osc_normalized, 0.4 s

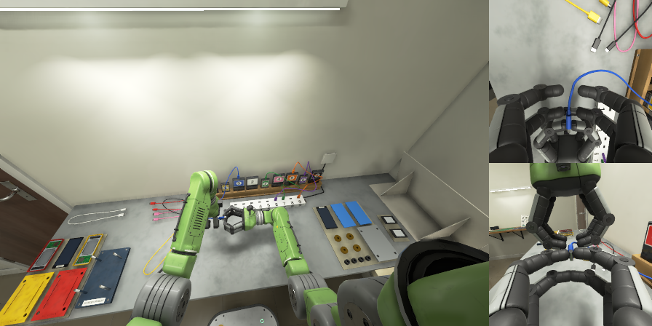R 471 31 116, 9 100 -1, 99 -9 -7, 3, tips 17 -8 131, 18 11 131, -18 5 129, -18 -5 130. L 478 68 125, 0 0 -100, 100 -9 0, 18, tips 18 17 131, 18 -17 130, -18 -17 130, -18 16 130. Base. Camera 115 -13 804, 71 -11 -69, -15 -99 0

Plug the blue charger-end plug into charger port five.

[-0.019, 0.002, -0.004, 0.031, 0.202, 0.000, 1.00, 0.000, 0.000, 0.000, 0.000, 0.000, 0.000, 0.000, 0.000, 0.000, 0.000, 0.000, 0.000, 0.000, 0.000, 0.000, 0.000, 0.000, 0.000, 0.75, 0.000, 0.000, 0.000, 0.000, 0.013, -0.004, 0.000, 0.015, -0.002, 0.000, -0.007, -0.002, 0.000, 0.000, 0.000]
